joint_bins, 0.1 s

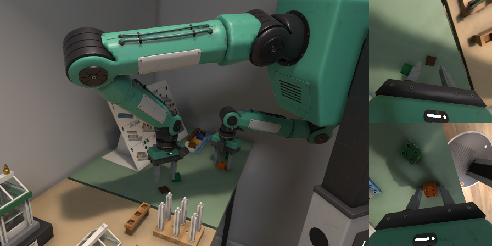R joints 23 -1 -72 92 22 -99 -46, 345 129 19, 0 0 -100, -86 -51 0, 50. L joints 19 84 -74 127 45 -53 66, 263 411 54, 0 -1 -100, -15 99 -1, 50. Torso joints 791. Base. Camera -521 694 608, 85 -37 -38, -37 -93 7

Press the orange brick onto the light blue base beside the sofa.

128 128 128 128 128 128 128 48 128 128 128 128 128 128 128 115 128 128 128 128
